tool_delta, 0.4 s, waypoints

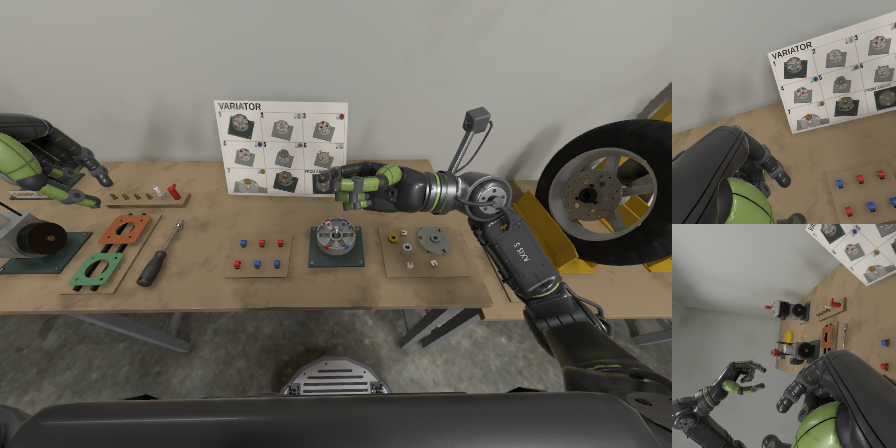R -4 198 231, -81 -33 -49, -59 36 72, 12, tips 16 27 123, 16 65 124, 6 43 72, -10 40 65, -21 39 59. L -334 213 232, 28 96 5, 23 -1 -97, 15, tips 15 -25 124, 15 -67 125, 6 -43 74, -10 -40 66, -21 -39 59. Base. Head -1 51. Camera 1352, 0 78 62, 100 0 0

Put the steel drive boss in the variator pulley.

R504495487510547531510t499494501i499509501m500500502r500500501l500500501 L517463557491481553501t500501500i500498500m500500501r500500500l500500501 B500500500
